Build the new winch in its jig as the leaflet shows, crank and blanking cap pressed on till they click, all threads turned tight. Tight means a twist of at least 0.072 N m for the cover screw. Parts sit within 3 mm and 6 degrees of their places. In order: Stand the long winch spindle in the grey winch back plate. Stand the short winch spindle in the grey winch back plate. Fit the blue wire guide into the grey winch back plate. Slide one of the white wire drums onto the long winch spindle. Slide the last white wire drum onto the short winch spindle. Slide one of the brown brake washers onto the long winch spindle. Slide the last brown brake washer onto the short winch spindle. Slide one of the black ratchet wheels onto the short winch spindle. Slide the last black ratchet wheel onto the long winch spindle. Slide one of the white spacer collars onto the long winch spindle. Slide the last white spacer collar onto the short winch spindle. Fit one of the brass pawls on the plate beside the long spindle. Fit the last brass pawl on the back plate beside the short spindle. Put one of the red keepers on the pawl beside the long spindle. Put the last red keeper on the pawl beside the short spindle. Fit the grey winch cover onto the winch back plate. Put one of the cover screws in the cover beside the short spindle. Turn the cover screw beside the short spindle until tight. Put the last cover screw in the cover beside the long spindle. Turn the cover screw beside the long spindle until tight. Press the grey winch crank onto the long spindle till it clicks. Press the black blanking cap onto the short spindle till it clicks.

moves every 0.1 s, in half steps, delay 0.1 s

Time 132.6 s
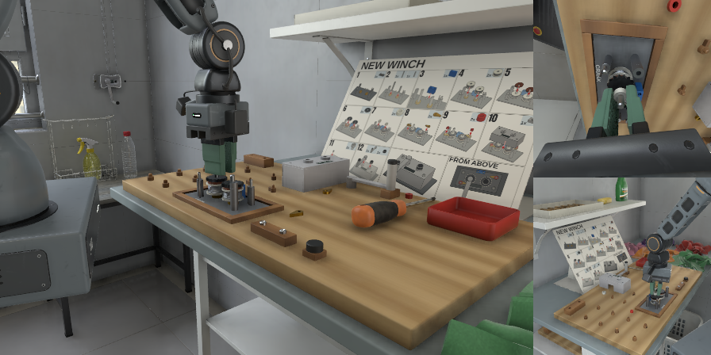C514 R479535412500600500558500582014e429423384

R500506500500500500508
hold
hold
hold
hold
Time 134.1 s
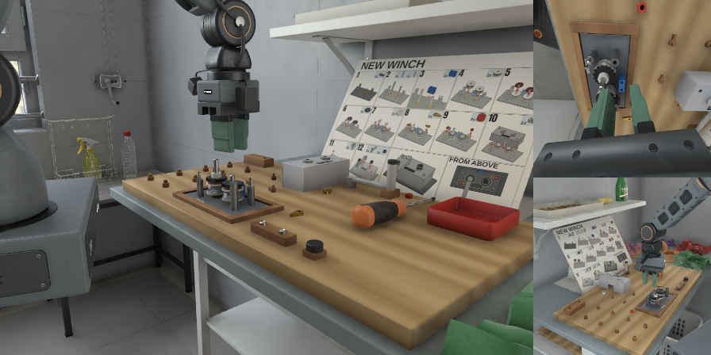C514 R486526421500600500562500579026e430424386

R563516574500514500500
R563516575500514500500
R563518575500512500503
R563518574502512499500
R560520570502514499500
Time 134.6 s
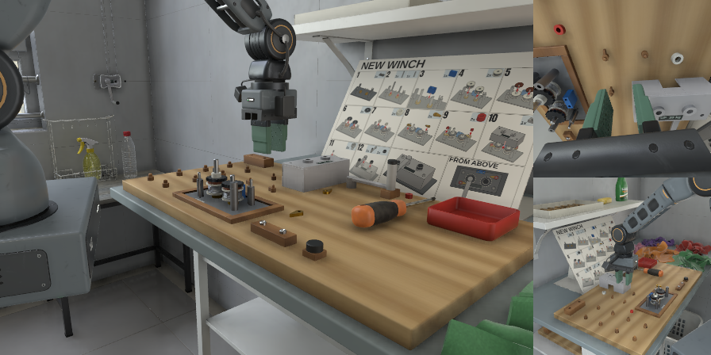C514 R503531441500600499571501570029e446435400

R553528562502512499500
R542536550502508499500
R528540533501506498500
R519538522499504498500
R512528511500502500500
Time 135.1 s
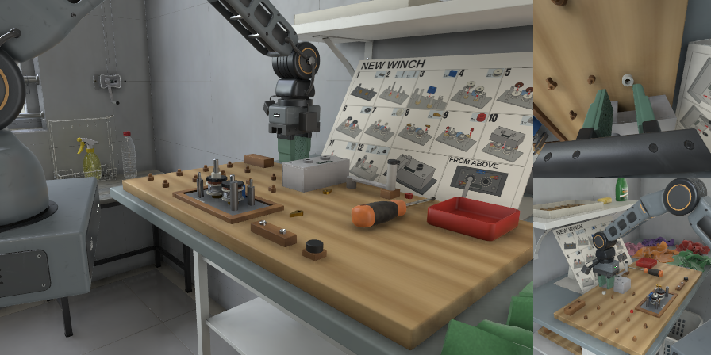C514 R513540453500600499576501565029e456447409

R506516505
R502506501
R500502500
hold
hold
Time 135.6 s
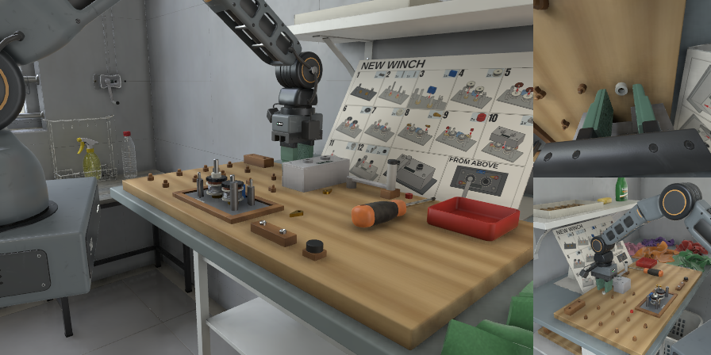C514 R514542454500600500577500564029e457449410

R502510499
R502520499
R502522499
R499518498
hold
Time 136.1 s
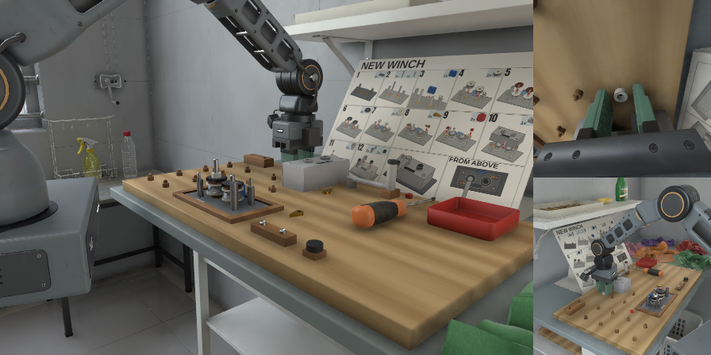C514 R514546454500600500577500564029e458450411

hold
hold
R500502500500500500471
hold
hold
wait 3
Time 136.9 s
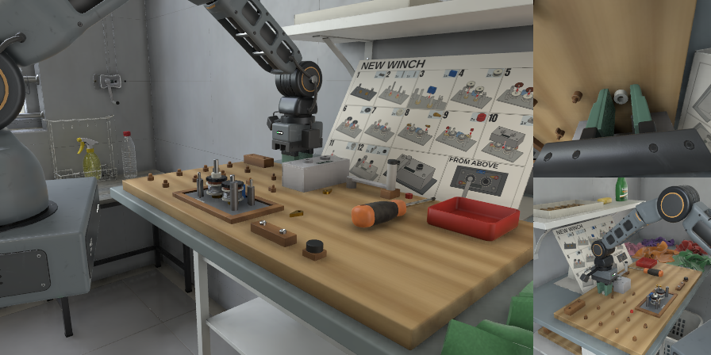C514 R514546454500600500577500564015e458450411

hold
hold
R500494500
R500478500
R500456500
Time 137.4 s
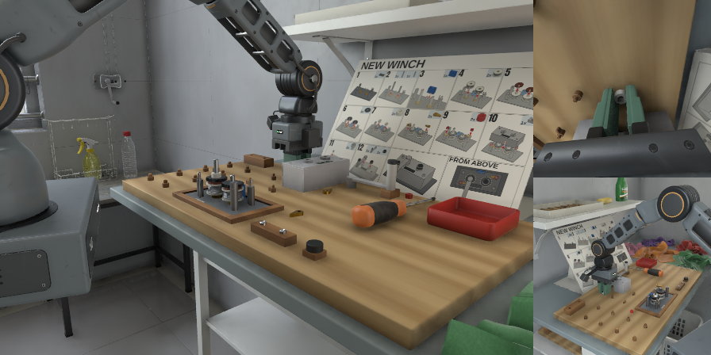C514 R514544454500600500577500564014e457449410

R500438500
R496440493500502500500
R490454480500506500500
R478472460500512500500
R466486439500518500500
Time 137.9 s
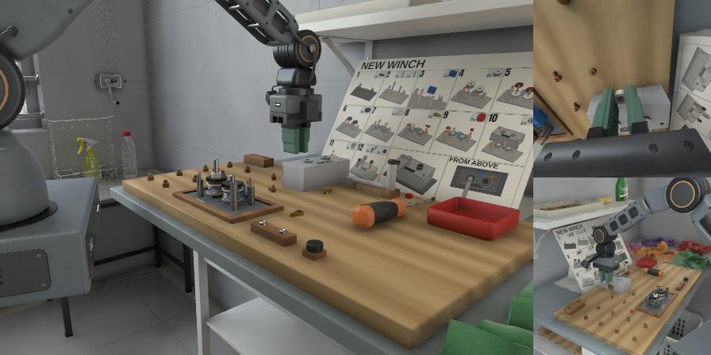C514 R511531449500600500580500561014e452441405

R456494425500522500500
R452498420499524502500
R453498418499526502500
R453498416498526501500
R451498416500524500500
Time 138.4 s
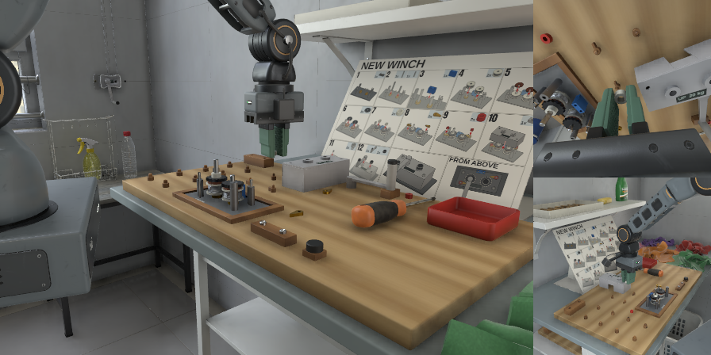C514 R499530427500600500591500541014e441430393

R451498416500524500500
R456498421498524501500
R461498430498522501500
R469500444498516501500
R475504457498512501500
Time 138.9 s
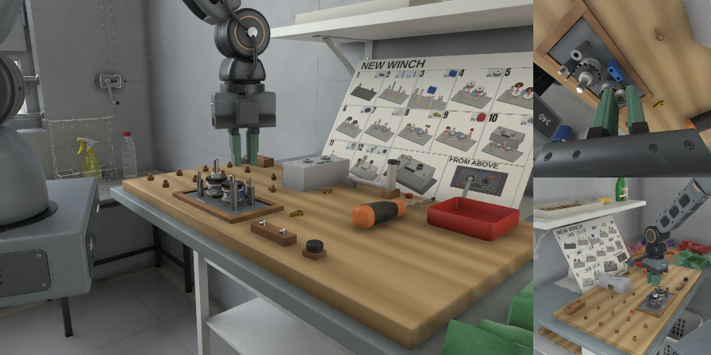C514 R488530408500600500598499522014e430424383

R483508470500508500500
R491510484500506500500
R496508493
hold
hold
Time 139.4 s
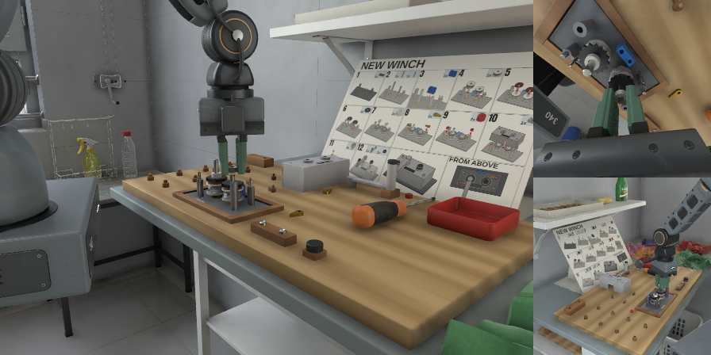C514 R485532403500600500599500517014e429423381

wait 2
R500502500
R500506500
R500508500
R500510500
R500510500
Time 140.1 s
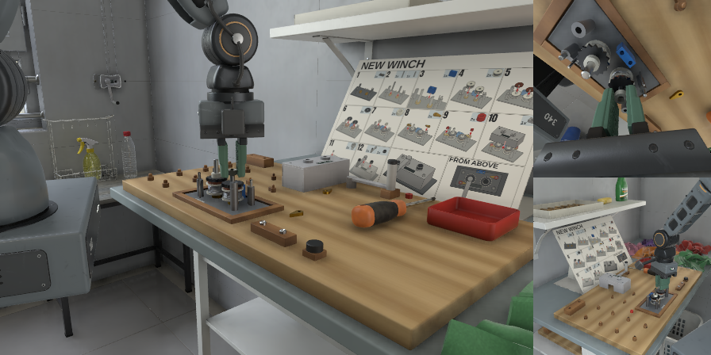C514 R485534403500600500599500517014e430423382

R502510499
R500510500
R500508500
hold
hold
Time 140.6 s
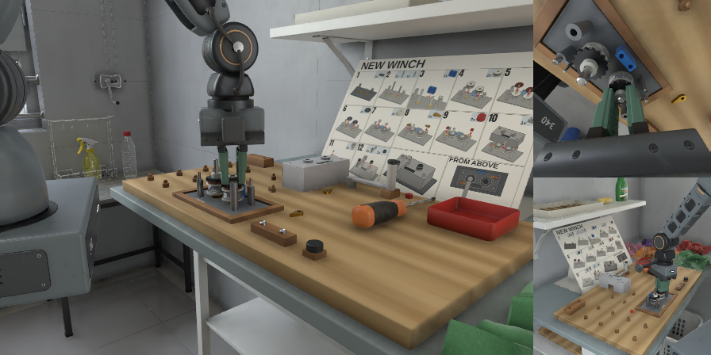C514 R485536403500600500599500517014e432424382

hold
hold
R500500500500500500510
R500500500500500500508
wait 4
R500494500
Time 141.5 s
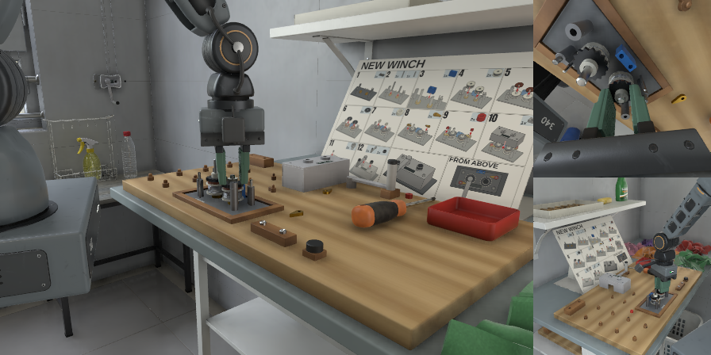C514 R485536403500600500599500517022e432424382

R500482500
R508474498500506500500
R522472496500516500500
R547484491501534502504
R570504484501554502500
